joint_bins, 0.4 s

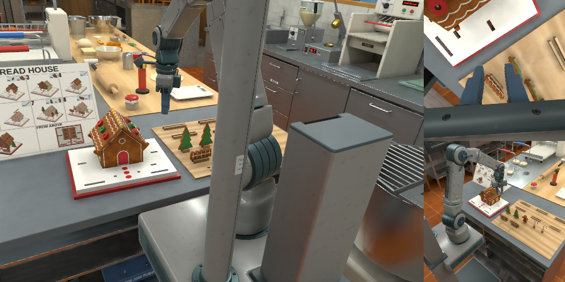R joints -13 16 -14 112 6 52 -63, 502 10 191, 0 1 -100, 86 -51 0, 26. Torso joints 573. Base. Camera -429 406 603, 75 -47 -46, -50 -87 8

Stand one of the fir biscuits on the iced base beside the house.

153 136 136 132 127 115 52 61 128 128 128 128
